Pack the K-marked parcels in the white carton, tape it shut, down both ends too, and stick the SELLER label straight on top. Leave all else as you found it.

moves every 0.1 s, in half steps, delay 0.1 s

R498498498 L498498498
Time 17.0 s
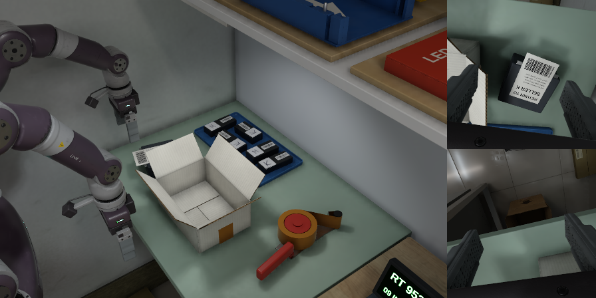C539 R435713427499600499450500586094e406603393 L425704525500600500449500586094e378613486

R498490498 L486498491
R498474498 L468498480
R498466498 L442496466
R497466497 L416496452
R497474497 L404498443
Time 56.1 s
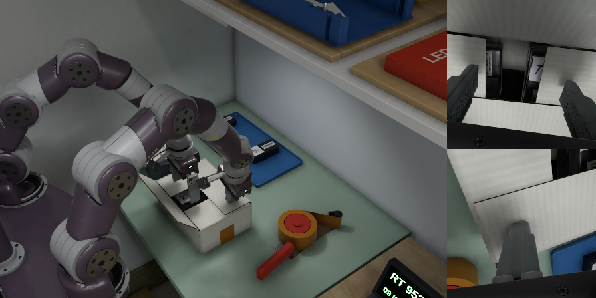C539 R499733480490595529445471578000e472625432 L467722487501600501452500588094e415616474

L443440508497568485500
L428456508501584480500
L423470505501588476500
L426492502501576480500
L433512499501562486500
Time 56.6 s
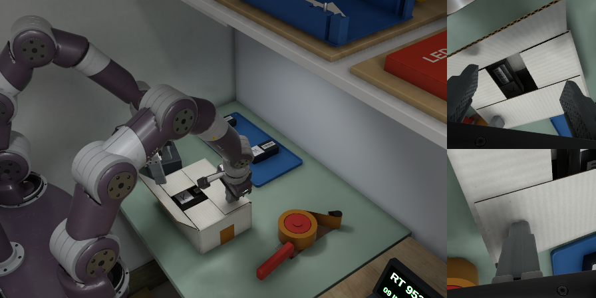C539 R499733480490595529445471578000e472625432 L451710489517598494519502598094e394604473

L455536498502540492500
L477550501501520496500
L497542505
L510524509
L532500522
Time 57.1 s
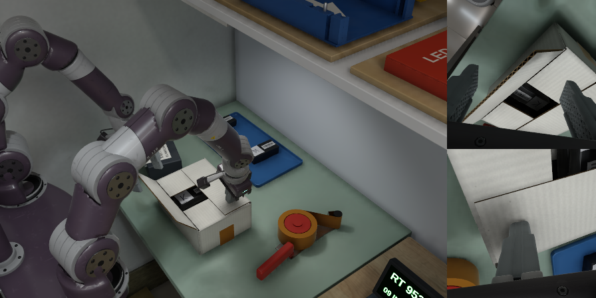C539 R499733480490595528445471578000e472625432 L443720489521597490543500590094e396608476

L548484533
L557484540
L559496540
L557508538
L550516532
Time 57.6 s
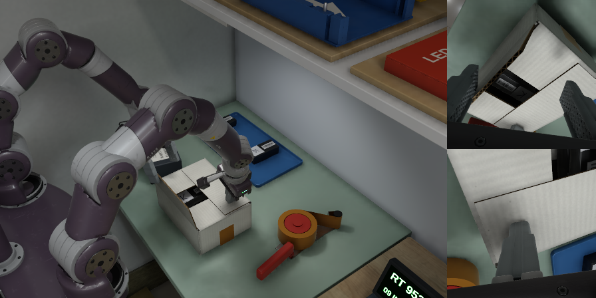C539 R499733480490595528445471578000e472625432 L457718499520597489543501590094e405613482

L543524528
L535530524
L527538518
L518542512
L509548506
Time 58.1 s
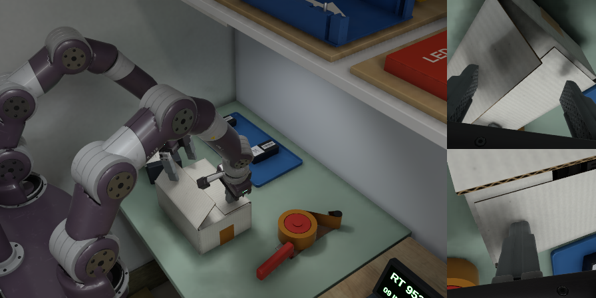C539 R499733480490595528445471578000e472625432 L467726505520597489543501590094e413621488

L502550502
L496534499
L495516497
hold
hold
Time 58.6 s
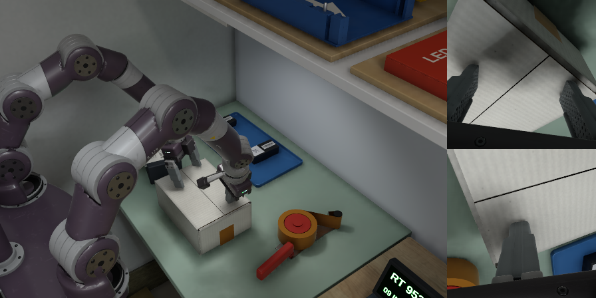C539 R499733480490595529445471578000e472625432 L468732506521597490543500590093e416624489

R495494497
R497478497498502502510
R503454495494520507509
R510438490491542512506
R518454484488562518500
